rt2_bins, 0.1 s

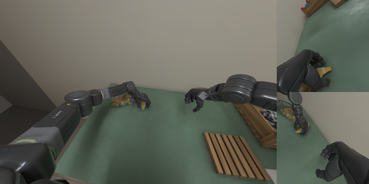R 461 -176 233, 0 0 -100, 91 42 0, 41, tips 15 19 125, 21 75 125, 4 75 126, -13 76 121, -28 77 109. L 580 87 19, 0 1 -100, -31 95 1, 43, tips 14 -18 124, 21 -76 125, 4 -76 125, -13 -77 122, -28 -78 109. Base. Head 12 42. Camera 75 16 632, 73 16 -67, 21 -98 0

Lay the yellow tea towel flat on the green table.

0 128 128 128 128 128 128 145 128 128 128 128 128 128 128 128 128 128 128 128 128 128 128 128 128 127 128 128 128 140 128 128 128 128 128 128 128 128 128 128 128 128 128 128 128 128 128 128 128 128
